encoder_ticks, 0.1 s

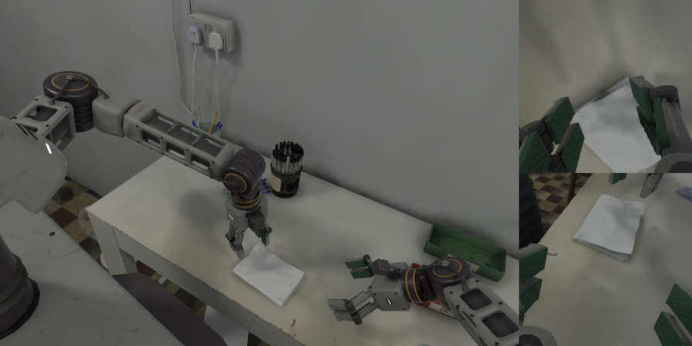R joints 95 57 -118 96 -30 57 -91, 524 -153 68, -19 77 -61, 98 20 -6, 112. L joints 94 41 -103 115 -96 76 -32, 490 87 69, 8 -3 -100, 96 -28 8, 61. Torso joints 312. Camera 30 -288 770, 61 47 -63, 63 -77 4
3132,2693,708,3143,1706,2692,1008,112,3114,2511,875,3354,953,2916,1690,61,312

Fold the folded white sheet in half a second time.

3132,2693,708,3144,1706,2692,1008,112,3105,2482,881,3323,975,2936,1781,58,312
